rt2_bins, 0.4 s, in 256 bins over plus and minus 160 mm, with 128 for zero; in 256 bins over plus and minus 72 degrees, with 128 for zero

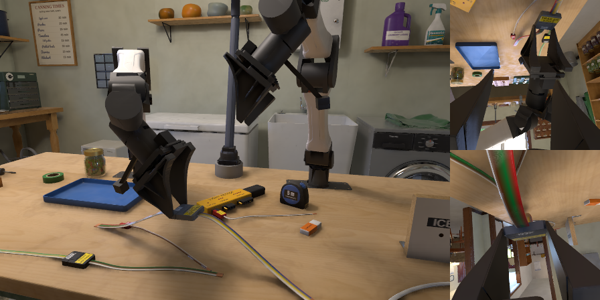R 494 -38 97, 17 71 -68, -97 22 -1, 48. L 430 91 260, 9 -64 -76, 97 -12 22, 71. Camera 985 130 333, -96 -14 -24, -15 99 0

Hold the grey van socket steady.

0 110 180 162 141 125 147 127 116 140 114 132 167 173 15
